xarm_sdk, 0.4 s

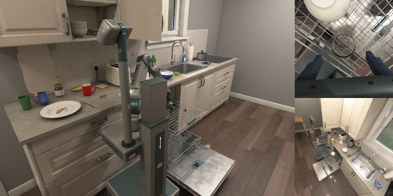R 129 -413 726, -1 0 -100, -66 -75 0, 91. Base. Camera -805 620 1508, 69 -60 -40, -66 -75 -1
arm.set_servo_cartesian([129.1, -413.1, 725.9, 179.8, 0.5, -41.3])
arm.set_gripper_position(700)
base.move(0.0, 0.0, 0.0)

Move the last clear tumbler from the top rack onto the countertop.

arm.set_servo_cartesian([130.6, -412.7, 666.8, 179.8, 0.5, -41.3])
